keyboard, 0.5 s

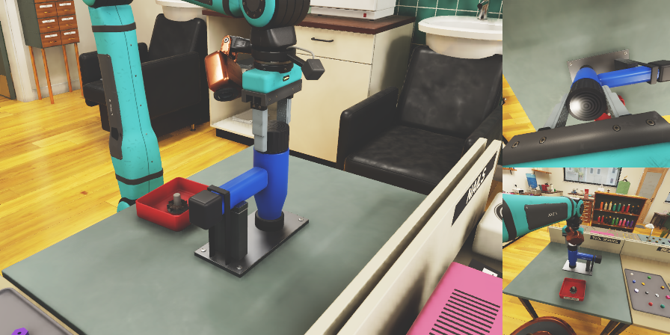R 37 297 753, 0 100 0, -58 0 -82, 58. Camera 477, 0 42 91, 100 -1 0

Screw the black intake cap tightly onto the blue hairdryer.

> a1 r2 q3 z11
